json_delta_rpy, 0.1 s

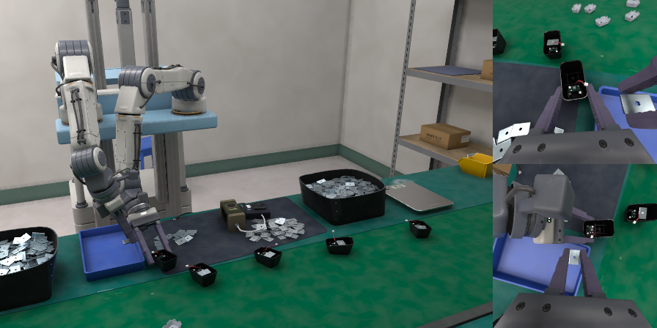R 753 -121 89, -8 33 -94, 98 21 -1, 21. L 774 -51 20, 71 20 -67, 27 -96 0, 46. Camera 1831 -244 674, -86 37 -34, 39 92 0

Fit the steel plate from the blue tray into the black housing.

{"right": {"position": {"x": 11.6, "y": 11.4, "z": 0.6}, "rotation": {"roll": 0.1, "pitch": -0.2, "yaw": 1.6}, "grip": 0.20}, "left": {"grip": 0.47}}
